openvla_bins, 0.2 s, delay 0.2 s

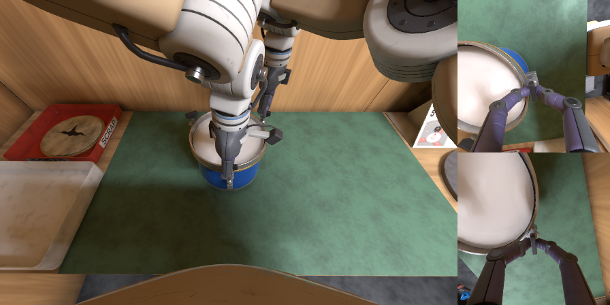R 103 -117 521, 0 60 80, 43 -72 54, 2, tips 0 -10 145, 0 9 146. L 3 34 410, 0 59 81, -17 80 -58, 2, tips 0 9 144, 0 -10 146. Base. Head 0 53. Camera 527, 0 -59 -80

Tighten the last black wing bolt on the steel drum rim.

129 127 125 128 83 67 23 128 127 128 128 129 128 128 128 125 128 82 65 19 128 128 128 128 126 128 128 128 128 128 128
